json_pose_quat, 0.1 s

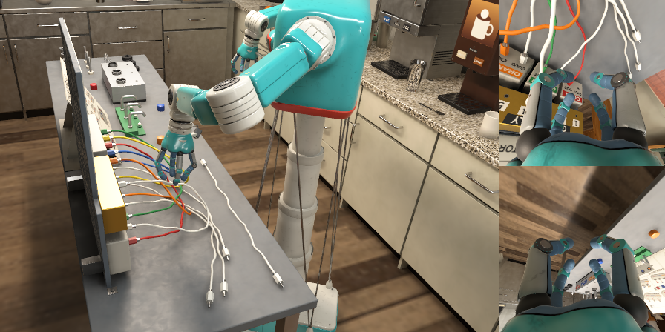R 305 -331 244, 22 -10 -97, 92 35 17, 38, tips 0 -25 123, 26 0 123, 0 26 123, -26 0 123. L 323 417 208, 6 23 -97, -87 -46 -16, 37, tips 0 25 123, 25 0 123, 0 -25 123, -26 0 123. Base. Camera -42 1386 881, 14 -84 -52, -98 -21 6
{"right": {"position": [0.305, -0.331, 0.244], "rotation": [0.119, 0.570, 0.813, 0.021], "gripper": 0.038, "thumb": [0.000, -0.025, 0.123], "index": [0.026, 0.000, 0.123], "middle": [0.000, 0.026, 0.123], "ring": [-0.026, 0.000, 0.123]}, "left": {"position": [0.323, 0.417, 0.208], "rotation": [0.115, -0.854, 0.507, 0.032], "gripper": 0.037, "thumb": [0.000, 0.025, 0.123], "index": [0.025, 0.000, 0.123], "middle": [0.000, -0.025, 0.123], "ring": [-0.026, 0.000, 0.123]}, "base": [0.000, 0.000, 0.000]}

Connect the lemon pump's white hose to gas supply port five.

{"right": {"gripper": 0.037, "thumb": [0.000, -0.026, 0.123], "middle": [0.000, 0.026, 0.124], "ring": [-0.025, 0.000, 0.123]}, "left": {"position": [0.286, 0.447, 0.190], "rotation": [0.114, -0.879, 0.462, 0.042], "index": [0.026, 0.000, 0.123], "ring": [-0.027, 0.000, 0.123]}}
